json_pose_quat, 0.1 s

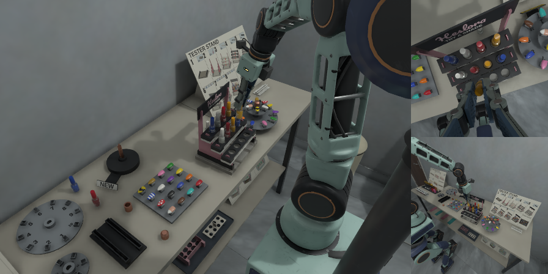R 381 -247 251, 25 0 -97, -7 -100 -2, 13. Base. Camera -22 472 796, 46 -60 -65, -79 -61 0
{"arm": {"position": [0.381, -0.247, 0.251], "rotation": [0.005, -0.992, 0.037, -0.124], "gripper": 0.013}, "base": [0.000, 0.000, 0.000]}

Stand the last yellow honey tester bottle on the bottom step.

{"arm": {"position": [0.377, -0.242, 0.200], "rotation": [0.009, -0.992, 0.002, -0.124], "gripper": 0.008}}
